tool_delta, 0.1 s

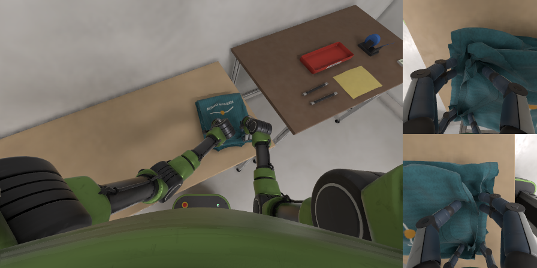R 238 924 412, -1 100 4, 23 4 -97, 32, tips 0 -25 145, 12 24 146, -12 25 146. L 87 926 385, 2 100 -7, -23 7 97, 46, tips 0 32 146, 12 -31 147, -12 -31 147. Base. Head 0 66. Camera 1020, 0 91 40, 100 0 0

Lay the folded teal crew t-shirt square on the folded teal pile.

R500503500500500500493t500504500i500496500m500496500 L500497500500500500491t500495500i500505500m500506500 B500500500
